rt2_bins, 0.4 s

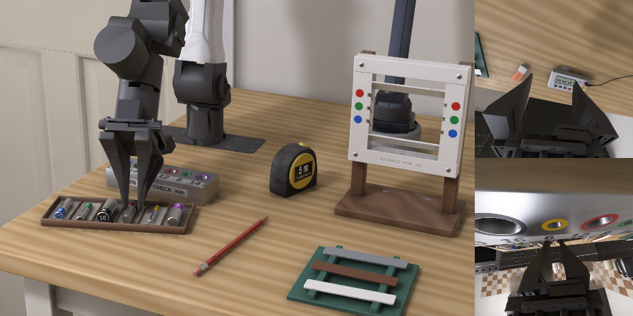R 360 -278 18, 63 17 -76, -25 97 0, 17. L 396 294 109, -1 0 -100, -1 100 0, 75. Camera 1210 193 477, -87 -33 -38, -36 93 1

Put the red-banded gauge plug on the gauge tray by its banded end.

0 122 128 161 128 127 129 189 128 128 128 128 128 128 0
